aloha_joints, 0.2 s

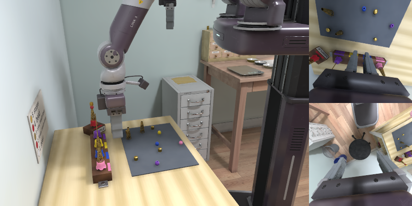R joints -11 7 6 134 0 33 11, 321 -138 331, 0 0 -100, 0 100 0, 94. L joints 20 40 61 47 0 31 0, 459 334 79, 0 0 -100, -33 94 0, 21. Torso joints 836. Base. Camera 284 980 431, 9 -92 -37, -100 -9 -2
[0.347, 0.704, 1.061, 0.827, 0.000, 0.547, -0.005, 0.22, -0.192, 0.126, 0.101, 2.343, -0.001, 0.574, 0.193, 1.00, 0.836, 0.000, 0.000, 0.000]

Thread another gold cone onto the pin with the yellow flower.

[0.254, 0.653, 1.097, 0.905, 0.005, 0.487, 0.083, 0.22, -0.191, 0.115, 0.103, 2.339, 0.000, 0.584, 0.192, 1.00, 0.832, 0.000, 0.000, 0.000]
